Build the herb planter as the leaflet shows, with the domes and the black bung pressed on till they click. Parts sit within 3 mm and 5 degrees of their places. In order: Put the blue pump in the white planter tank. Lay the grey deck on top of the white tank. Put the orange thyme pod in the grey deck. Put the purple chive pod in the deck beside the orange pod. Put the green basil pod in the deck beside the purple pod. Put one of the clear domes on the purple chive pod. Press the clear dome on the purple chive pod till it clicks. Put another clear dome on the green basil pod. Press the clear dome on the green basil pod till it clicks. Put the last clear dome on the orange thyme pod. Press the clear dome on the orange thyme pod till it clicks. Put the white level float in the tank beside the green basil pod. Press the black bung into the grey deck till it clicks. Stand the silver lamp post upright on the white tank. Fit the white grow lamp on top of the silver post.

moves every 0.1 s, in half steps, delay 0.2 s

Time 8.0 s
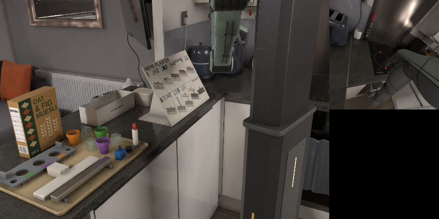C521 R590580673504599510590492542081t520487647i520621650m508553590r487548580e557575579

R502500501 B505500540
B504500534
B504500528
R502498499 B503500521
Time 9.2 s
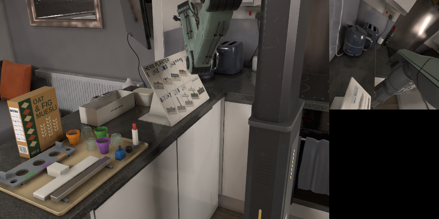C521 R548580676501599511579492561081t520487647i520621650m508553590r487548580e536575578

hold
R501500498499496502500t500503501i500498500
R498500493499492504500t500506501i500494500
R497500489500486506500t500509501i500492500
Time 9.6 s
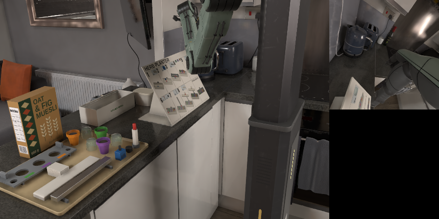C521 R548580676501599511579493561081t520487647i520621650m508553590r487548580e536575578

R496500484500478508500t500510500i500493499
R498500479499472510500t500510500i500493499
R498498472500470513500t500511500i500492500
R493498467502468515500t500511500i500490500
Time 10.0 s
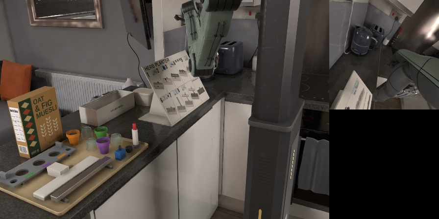C521 R547580673495599510570497571064t520498649i520610650m508553590r487548580e538577576

R491496466502466515500t500511500i500489500
R489496466504466514500t500511500i500489500
R490498464504466514500t500510500i500495500
R488498463504466514500t500503500i500495500
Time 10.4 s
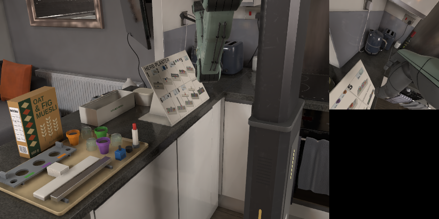C521 R545580666482598509550501587044t520512649i520597650m508553590r487548580e544582571

R486498462504468514500t500502500
R484498462506468514500t500503500
R482500461506466514500t499500500
R480500461508466515500t500509499i500490499m500500498r500500499
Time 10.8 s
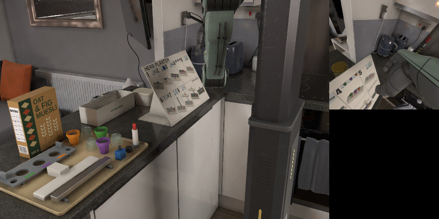C521 R542579657471595507526501596035t520518649i520591650m508553590r487548580e550587565

R479502458508468515500t500501500i499500500m500499500r500501500
R477502458509468513500t500501500m500500501
R477500460511468514500m500500501r500500501
R475502459511468514500
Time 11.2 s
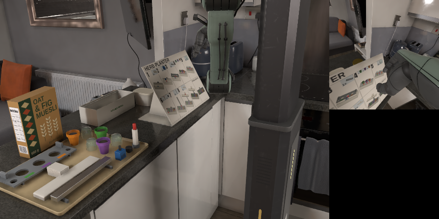C521 R537579648460592504501496600028t519523648i520588650m508552589r486549579e554591558

R475502457513468512500
R473502457513468512500
R471504456513468512500
R470504455513468512500
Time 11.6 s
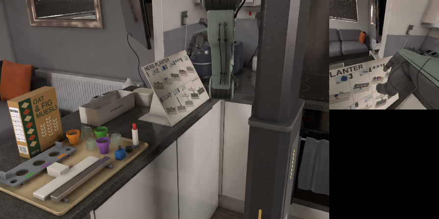C521 R530579639451587502477485596031t519522649i519591650m508552590r487548580e556595550

R470504455515468513500
R468504455516470511500
R468506455516470511500
R466506452517470511500
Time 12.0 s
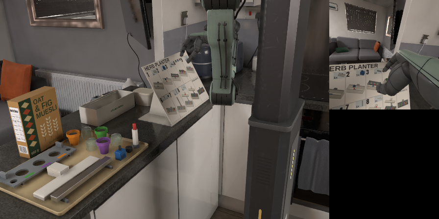C521 R524579630445583499459473587031t519522649i519591650m508552590r487548580e556598543

R464504452518470510500
R463506449519470508500
R461506449519470508500
R459506448520470508500
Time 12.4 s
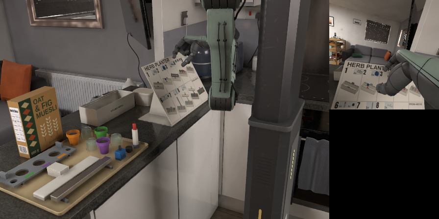C521 R515580618439579497441457568031t519522649i519591650m508552590r487548580e554601536

R460506446520470508500
R460508446521472506500
R458508444522472504500
R455508441520472502500
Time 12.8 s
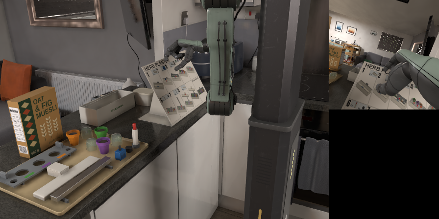C521 R506582606435576496431444545031t519522649i519591650m508552590r487548580e551603529

R455508441522472502500
R456510439522470502500
R454510438523472501500
R452510436523472499500
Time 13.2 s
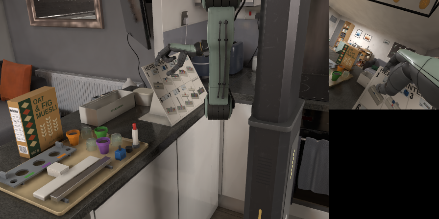C521 R496584592435576495425437519031t519522649i519591650m508552590r487548580e548605522

R451510433521472498500
R452512431522472496500
R450514429523474494500
R451514427523474492500
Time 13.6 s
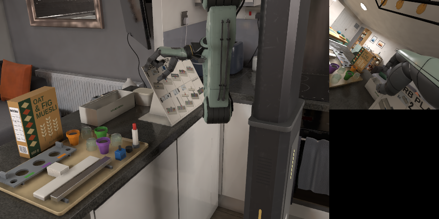C521 R485586578437578495423437491031t519522649i519591650m508552590r487548580e546605516

R452514425523472492500
R450516422522472490500
R451518421520474489500
R453520419518476489500
